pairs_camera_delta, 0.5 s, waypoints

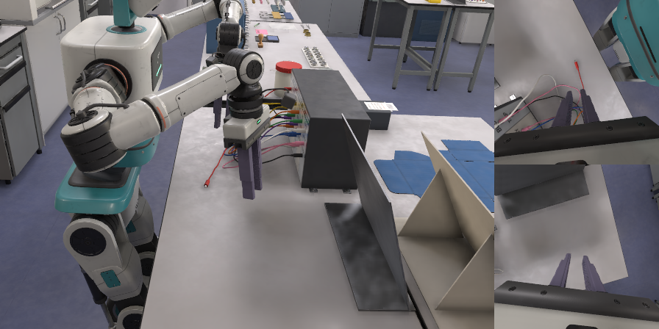R 11 50 986, 7 90 43, -39 43 -82, 30. L -72 -117 1376, -9 91 40, -94 -21 26, 21. Base. Camera 1593, 5 -87 -48

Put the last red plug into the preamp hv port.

R: position x=+0 y=+0 z=+0 | L: position x=-43 y=+135 z=+0 rotation rx=-5.4 ry=-13.9 rz=-6.8 | base forward=+0 left=+0 turn_left=+0.0
